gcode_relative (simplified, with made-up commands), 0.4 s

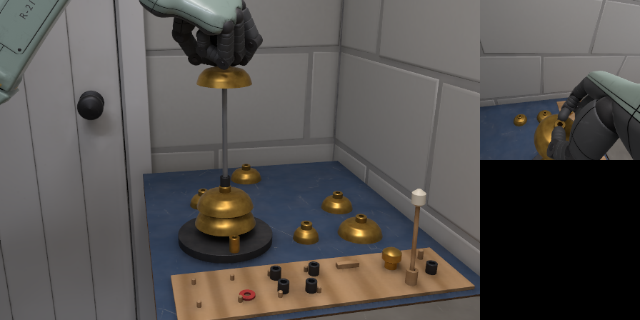R 595 -7 289, 31 37 -88, 82 -57 5, 4, tips 23 39 129, 24 70 132, 8 54 76, -13 52 67. Base. Camera 410 -749 400, 26 91 -32, 96 -27 0

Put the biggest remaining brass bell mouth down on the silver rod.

G91 G1 X0.5 Y1.1 Z-10.2 A0.0 B-0.2 C-0.2 S0.0
